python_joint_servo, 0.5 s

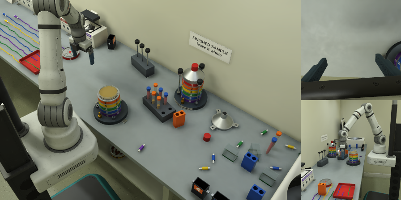R joints -50 26 111 0 43 32, 374 371 175, 0 0 -100, 31 -95 0, 110. Torso joints 531. Base. Camera -146 -852 1203, 43 54 -72, 79 -62 0
arm.servo_j([-0.870, 0.451, 1.945, -0.002, 0.748, 0.558])
arm.gripper.move(0.110)
torso.move(0.531)
base.move(0.000, 0.000, 0.000)

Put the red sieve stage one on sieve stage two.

arm.servo_j([-1.009, 0.747, 1.507, 0.002, 0.881, 0.623])
